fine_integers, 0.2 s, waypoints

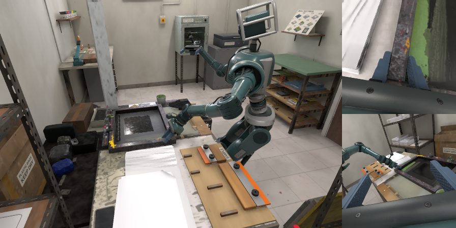R 465 -230 376, 7 100 -7, 100 -8 -5, 110. L 431 431 36, 56 33 -76, 51 -86 0, 31. Base. Camera 88 1324 701, 28 -84 -47, -95 -31 -2
46543,-23036,37562,-13358,-11846,-11938,11000,43098,43068,3565,-26918,-7439,-9886,3087,0,0,0

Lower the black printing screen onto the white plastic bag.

46674,-22893,37488,-13372,-11845,-11917,11000,42930,43012,2605,-27147,-7409,-9680,0,-1,-1,1
